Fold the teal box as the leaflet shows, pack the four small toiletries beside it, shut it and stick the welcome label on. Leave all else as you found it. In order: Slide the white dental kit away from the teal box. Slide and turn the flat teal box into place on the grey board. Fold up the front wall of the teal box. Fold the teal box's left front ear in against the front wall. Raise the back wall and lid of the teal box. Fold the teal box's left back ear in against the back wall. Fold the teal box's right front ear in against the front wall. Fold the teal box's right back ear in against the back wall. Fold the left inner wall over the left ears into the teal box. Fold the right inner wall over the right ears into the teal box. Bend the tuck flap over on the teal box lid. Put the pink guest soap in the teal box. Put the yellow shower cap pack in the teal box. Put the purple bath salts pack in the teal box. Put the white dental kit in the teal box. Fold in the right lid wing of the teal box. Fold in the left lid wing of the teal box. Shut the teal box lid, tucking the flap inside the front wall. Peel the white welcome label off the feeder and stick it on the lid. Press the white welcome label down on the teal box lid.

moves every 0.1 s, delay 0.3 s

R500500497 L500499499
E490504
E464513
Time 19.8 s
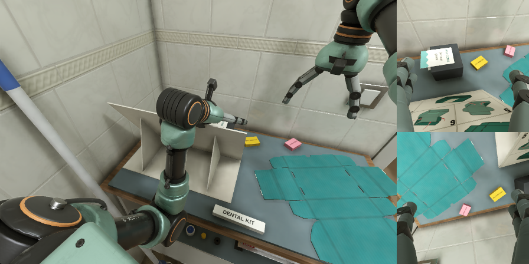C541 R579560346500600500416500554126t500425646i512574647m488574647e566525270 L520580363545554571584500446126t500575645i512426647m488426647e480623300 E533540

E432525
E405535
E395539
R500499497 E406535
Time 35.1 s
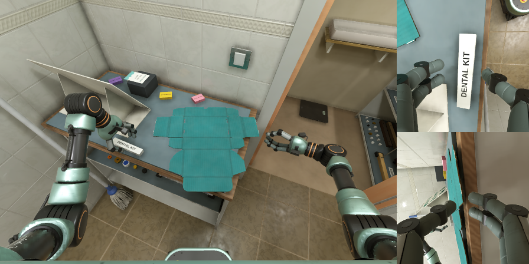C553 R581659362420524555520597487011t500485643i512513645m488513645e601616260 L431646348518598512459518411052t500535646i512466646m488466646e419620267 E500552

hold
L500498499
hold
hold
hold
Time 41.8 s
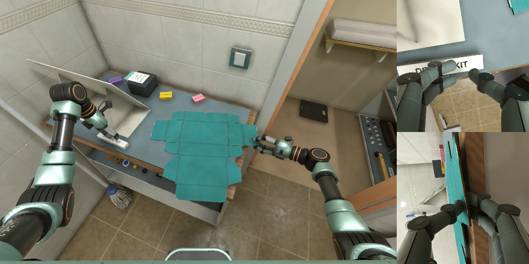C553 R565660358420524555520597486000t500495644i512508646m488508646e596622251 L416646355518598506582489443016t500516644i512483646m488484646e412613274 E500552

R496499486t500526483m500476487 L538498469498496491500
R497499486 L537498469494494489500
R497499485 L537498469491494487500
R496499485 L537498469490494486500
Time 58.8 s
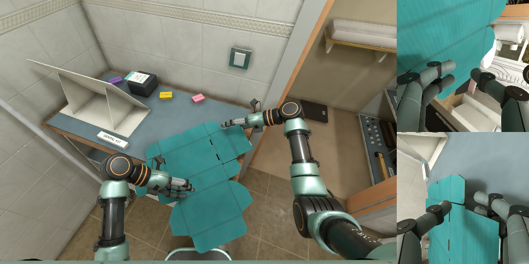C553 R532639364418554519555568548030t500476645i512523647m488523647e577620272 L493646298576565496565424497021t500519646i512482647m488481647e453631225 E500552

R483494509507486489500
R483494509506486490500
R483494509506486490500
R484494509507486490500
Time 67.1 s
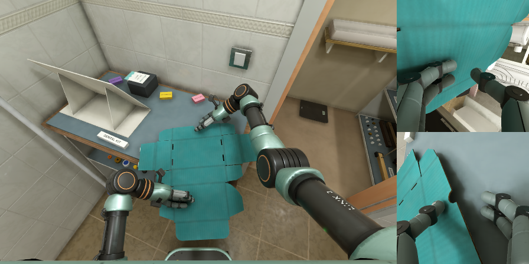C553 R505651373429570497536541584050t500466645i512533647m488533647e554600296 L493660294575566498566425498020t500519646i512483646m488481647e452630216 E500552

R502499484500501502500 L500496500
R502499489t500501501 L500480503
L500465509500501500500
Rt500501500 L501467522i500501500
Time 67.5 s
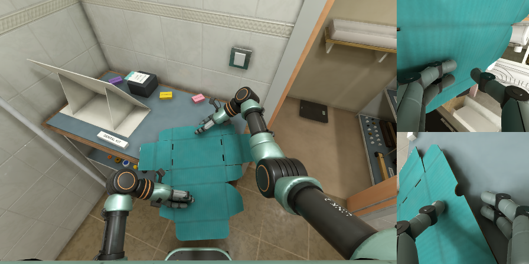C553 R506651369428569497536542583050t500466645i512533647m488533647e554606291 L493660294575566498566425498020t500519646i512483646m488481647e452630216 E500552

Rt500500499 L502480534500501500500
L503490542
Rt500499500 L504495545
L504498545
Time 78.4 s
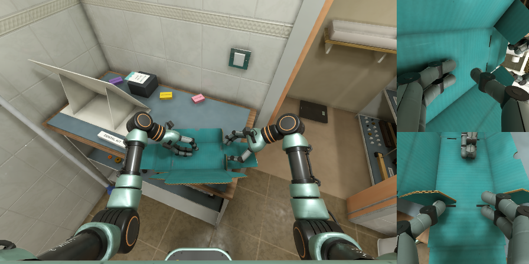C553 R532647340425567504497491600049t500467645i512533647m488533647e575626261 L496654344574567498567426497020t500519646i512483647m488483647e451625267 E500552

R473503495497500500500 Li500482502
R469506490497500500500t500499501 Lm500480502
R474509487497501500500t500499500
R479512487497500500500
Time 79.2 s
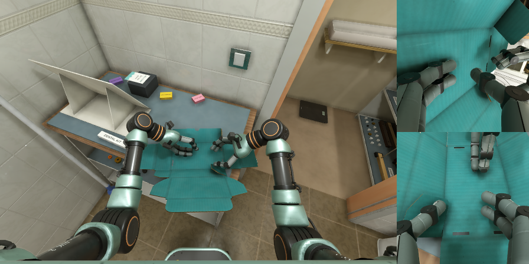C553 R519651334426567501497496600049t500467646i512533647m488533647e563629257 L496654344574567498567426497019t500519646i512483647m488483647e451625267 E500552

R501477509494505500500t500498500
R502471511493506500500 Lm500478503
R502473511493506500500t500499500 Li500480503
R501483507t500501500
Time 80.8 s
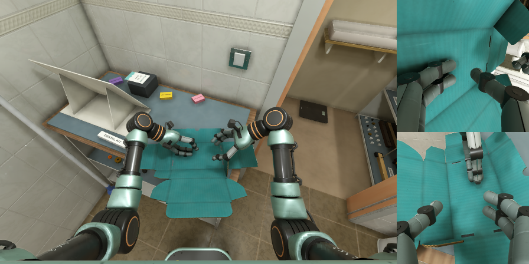C553 R520638335427568501511511599060t500461646i512538647m488538647e563627262 L496654344574567498567426497019t500519646i512483647m488483647e451625267 E500552

R519490507488511495500
R520491507488511495500
R517493507489511496500
R512496505492510497500
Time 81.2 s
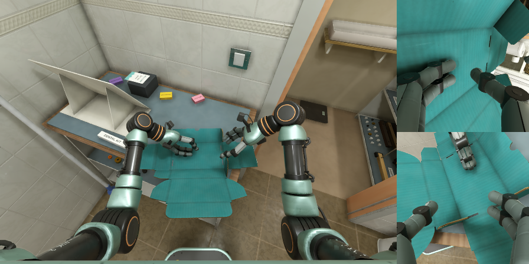C553 R528635335431573501528525593069t500456646i512543647m488543647e570626264 L496654344574567498567426497020t500519646i512482647m488483647e451625267 E500552

R509498505494509498500
R508499504494509498500
R509500505493510497500 Lm500477503
R511503505492512496500
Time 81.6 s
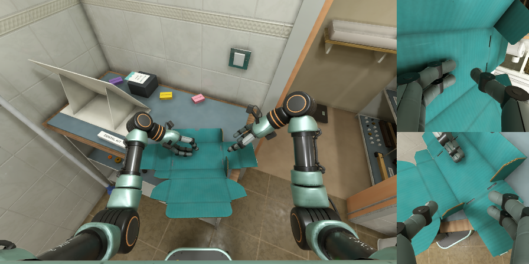C553 R536631337436577500544537582070t500456645i512543647m488543647e575623268 L496654344574567498567426497020t500519646i512482647m488483647e451625267 E500552

R512506506491513496500
R511508506491514496500
R510509507491513496500 Li500481503
R510511507491511495500
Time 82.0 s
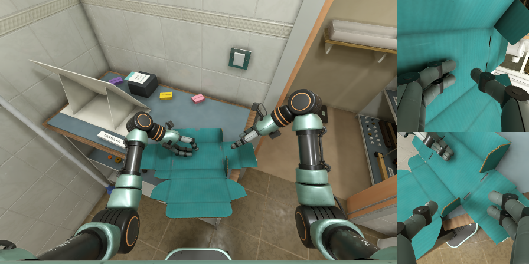C553 R541631339440580502559543568070t500456645i512543647m488543647e578622269 L496654344574567498567426497020t500519646i512482647m488482647e451625267 E500552

R511511507491511495500
R511511507491512495500
R512512507492513495500
R512512507492514495500
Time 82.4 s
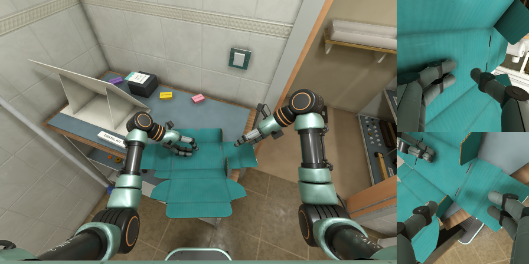C553 R546635341445584502573547549070t500456645i512543647m488543647e580621270 L496654344574567498567426497020t500519646i512482647m488482647e451625267 E500552

R512512507491514496500
R512513508491514496500
R512518507492513495500
R509525506494511496500 Li500482502
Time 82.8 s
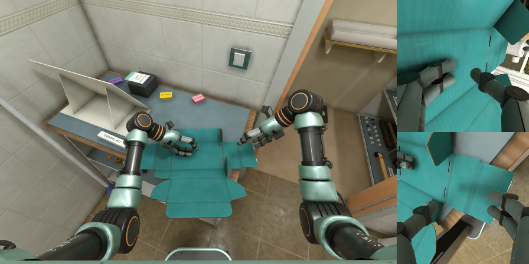C553 R552640343452588501584546528070t500456645i512543647m488543647e581621271 L496654344574567498567426497020t500519646i512482647m488482647e451625267 E500552

R505532504496507497500 Lm500478502
R501535503498503499500
R492529502
R478515501
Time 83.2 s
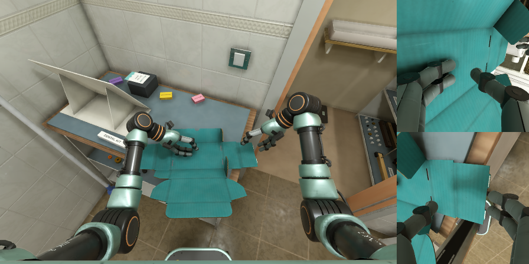C553 R557646345456590499590544508070t500456645i512543647m488543647e581620271 L496654344574567498567426497020t500519646i512482647m488482647e451625267 E500552

R473496500
R483474500500500500500
R490460500501500502500
R489459499504500505500
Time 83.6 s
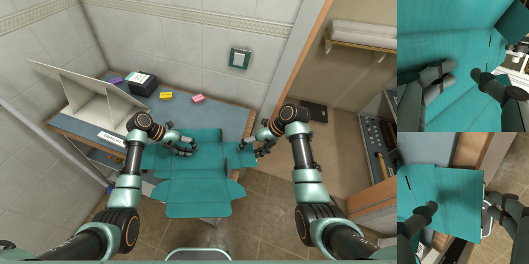C553 R554659346457590499590543502070t500456645i512543647m488543647e576622270 L496654344574567498567426497020t500519646i512482647m488482647e450625267 E500552

R482461498506500507500
R475465497505499510500i500499500 Lm500478503
R469469497502499512500
R467476498500499512500
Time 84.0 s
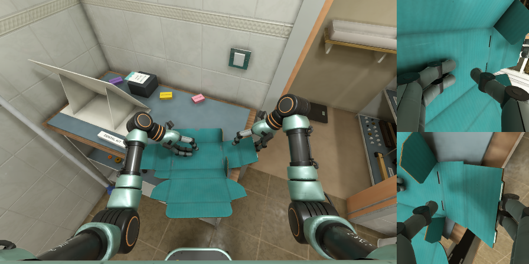C553 R548645345454589502589546504070t500456645i512544647m488543647e574622271 L496654344574567498567426497020t500519646i512482647m488482647e451625267 E500552

R477478500500499511500i500498500
R501479501500499508500 Li500482503
R523479501500500504500i500497500m500499500
R531479501500500502500
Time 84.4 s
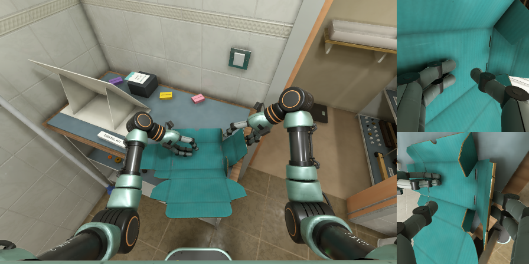C553 R536631343441581505581559507071t500456646i512544647m488544647e571622272 L496654344574567498567426497020t500519646i512482647m488482647e451625267 E500552

R520484502499500502500
R496492502499500504500i500501500
R483498502500499504500i500501500 Li500483502
R487501502
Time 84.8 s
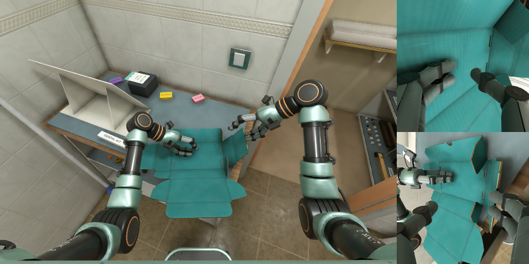C553 R540622343435576505576564507070t500456646i512543647m488544647e582619273 L496654344574567498567426497020t500519646i512482647m488482647e451625267 E500552

R496501502 Lm500479502
hold
hold
R477503501497500503500t500493500i500508500m500507500 L500507492499501498500
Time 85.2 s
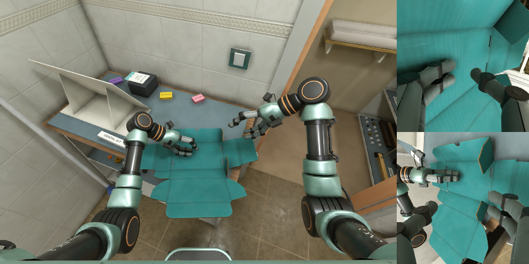C553 R539619343432573505573568508070t500456646i512542647m488543647e582619274 L496654344574567498567426497020t500519646i512482647m488482647e451625267 E500552

R455506501495499507500t500490500i500511500m500510500 L500498488
R447508499495498508500 L495489489i500486502
R452508495497497507500 L487483493499502498500i500492501m500488502
R454508494497496508500 L476484498505505499500i500501500m500495501
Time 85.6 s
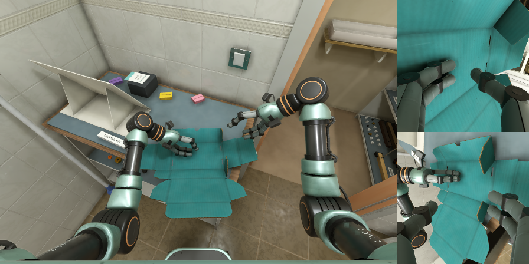C553 R538619343431573505573568508070t500456646i512543647m488543647e578620274 L496654344574567498567426497020t500519646i512482647m488482647e451625266 E500552

R457511495497496508500 L467490502511509501500i500512498m500512499
R468523497498497507500 L463496504513511502500i500514498m500517498
R479536498499499506500 L463497506513511502500i500511498m500516497
R489544499499500506500 L463497506514511502500
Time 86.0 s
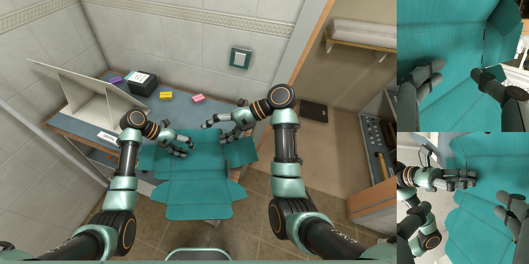C553 R517622341423564497564577505089t500446646i512553647m488552647e560622272 L493648340575566496566425495037t500519646i512467649m488463649e448625264 E500552

R496545499500500504500 L464497505514511502500
R500540499500500502500 L464497504514512502500
R500532498 L463497505514512502500m500501500
R500517499 L467498507513511502500
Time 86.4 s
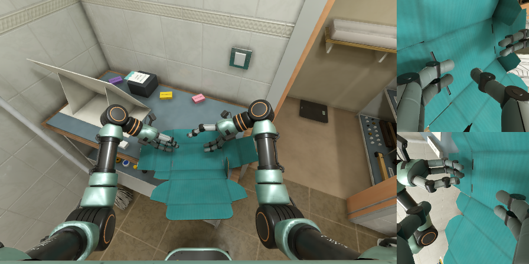C553 R504637340417554492554584505090t500446646i512553647m488553647e554624267 L475646343572569498565432467022t500519646i512481647m488480647e434624266 E500552

Rm500505500 L473501509513511501500
R498508499i500510500m500510500 L481504512513512501500
Ri500512499m500512499 L487506513513513501500
Ri500514499m500515499 L493507514512512501500
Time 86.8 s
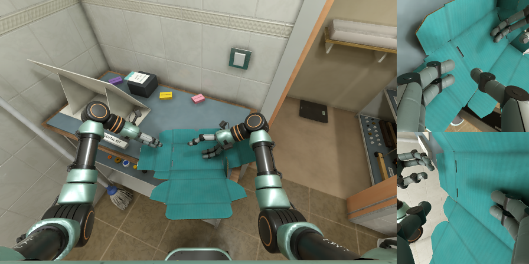C553 R504648341416553492553585506082t500446646i512545647m488545647e555625266 L459645346570572501559443443021t500519646i512481647m488482647e422621269 E500552

Ri500516499m500516499 L496509515512512501500
Ri500518499m500518499 L498509516513513500500
Ri500519498m500520498 L499509517513513500500
Ri500521498m500521498 L499509516512513501500
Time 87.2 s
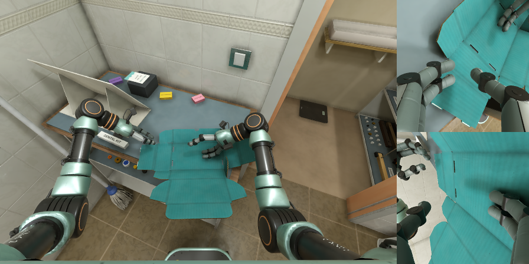C553 R504649341416554492554584505081t500446646i512544647m488544647e555624267 L453648352569572501548456424021t500519646i512481647m488482647e420617273 E500552

Ri500522498m500522498 L498508514511512501500
Ri500523497m500523497 L499505509507507500500
Ri500524497m500524497
Ri500525496m500525496
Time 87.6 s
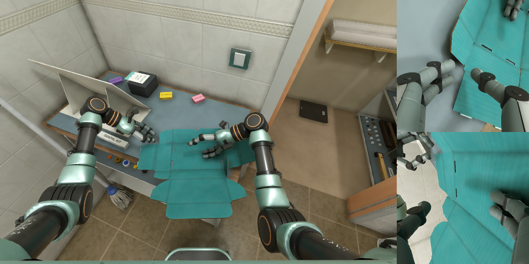C553 R504648341416554492554584505083t500446646i512546647m488546647e555624267 L453652359569572501531471409021t500519646i512481647m488482647e422614280 E500552

Ri500525496m500525496
Ri500526496m500526496
Rm500526496
Ri500527495m500527495 L501501502
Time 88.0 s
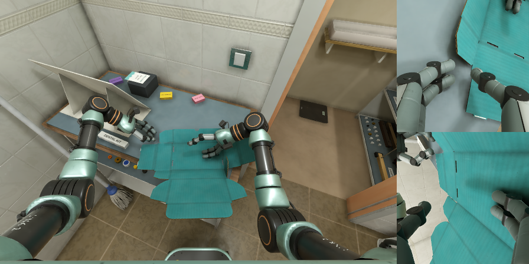C553 R504648341416554492554584505084t500446646i512548647m488548647e555624267 L452653361570572501525477406021t500519646i512481647m488482647e423612282 E500552

Rm500527495 L501501503
Ri500527494
Rm500528494
Ri500528494
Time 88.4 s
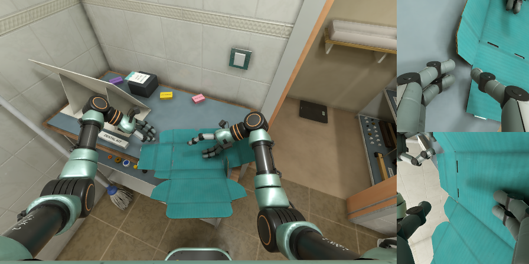C553 R503647341416554492553584505087t500446646i512550647m488550647e555624268 L453653361570572501525477406021t500519646i512481647m488482647e423612283 E500552

Ri500528494m500529494
Ri500529494 L505500501t500506500i500494500m500494500
Ri500529493m500529493 L517500501t500515500i500486500m500485500
Ri500529493m500529493 L525500499
Rm500529493 L526499495501501501500
Rm500529493 L521496488503502501500
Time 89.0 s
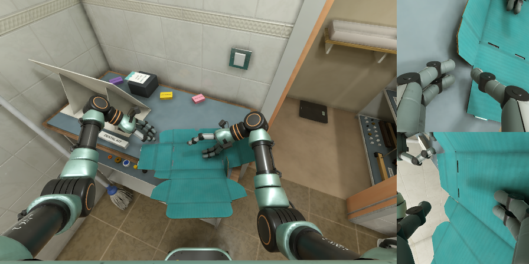C553 R503647341416554492553584505088t500446646i512551647m488551647e555624268 L453653362570572501525477406022t500520646i512481647m488481647e424612283 E500552

Ri500529493 L510492477504504500500
Ri500529492m500530492 L503490469505506500500
Ri500530492 L503490468507507500500
Rm500530492 L511491472508509499500i500502499
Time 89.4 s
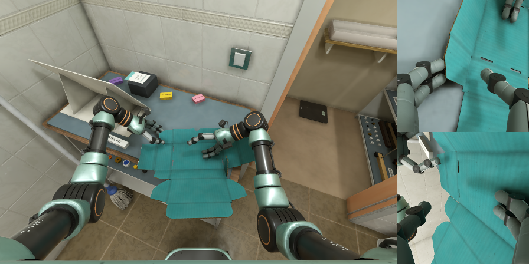C553 R503647341416553492553585505088t500446646i512552647m488552647e554624268 L463652359569572502524480405050t500534646i512467647m488467647e429616279 E500552

Rm500530492 L521492480508510500500i500503499
R503514499 L530494490508510500500i500504499
L534499502507508500500i500504499
L532504510504506500500
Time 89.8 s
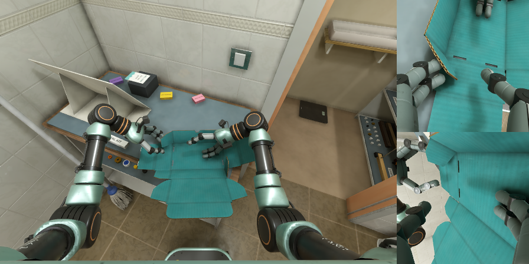C553 R503647342416553492553584505089t500446646i512552647m488552647e555624268 L465649348569572503517488402052t500534646i512464647m488467647e428623268 E500552

Ri500529492 L529507517502503500500i500502500
L524509519
L519511518
L513510514i500499501
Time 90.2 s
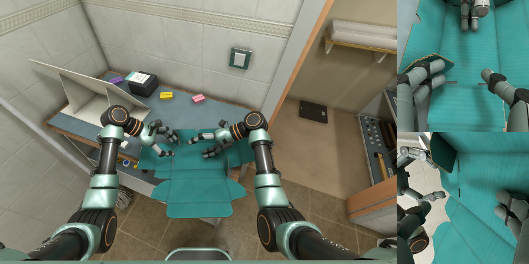C553 R503647342416553492553585506090t500446646i512553647m488553647e554624268 L478647345569572502503500400050t500534646i512468646m488467647e439625268 E500552

L507506508
L500495501501500500500i500498500
L493477493503500499500i500499500
L485465486504500498500
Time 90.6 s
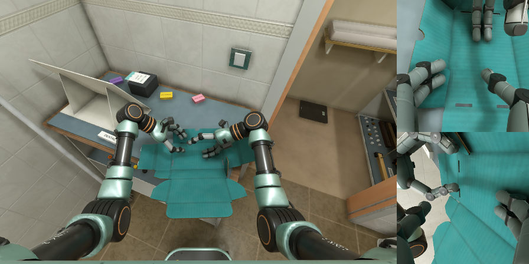C553 R503647342416553492553585505090t500446646i512553647m488553647e554624268 L486651352569572502502500400049t500534646i512469646m488468646e446622273 E500552

L479467483505500497500
L473480481504500497500
L467501481503500498500
Rm500530492 L462515481503501498500
